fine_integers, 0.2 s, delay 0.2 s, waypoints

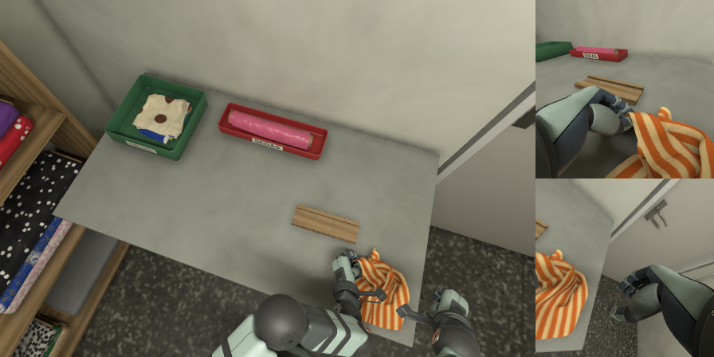R 470 -227 172, -1 0 -100, 90 -43 -1, 32, tips 12 16 104, 18 61 105, 3 61 105, -11 62 102. L 546 -67 27, 54 -46 -70, -65 -76 -1, 0, tips 13 -34 103, 18 -47 105, 3 -48 105, -11 -43 102. Base. Camera 311 111 957, 38 15 -91, 34 -94 -1
47042,-22737,17240,-26519,-16757,122,3236,1210,1648,10439,1772,6142,10509,296,6146,10519,-1083,6238,10200,54552,-6685,2710,25137,-9342,10510,13,1316,-3442,10331,1820,-4672,10498,333,-4758,10452,-1083,-4276,10250,0,0,0

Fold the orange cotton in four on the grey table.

46018,-19917,16240,-26486,-16780,125,3324,1222,1628,10440,1776,6134,10512,294,6138,10523,-1075,6107,10194,54681,-5575,4210,24976,-9912,10077,0,1410,-4180,10074,1717,-4035,10305,335,-4600,10379,-1083,-4268,10251,-2,-8,0
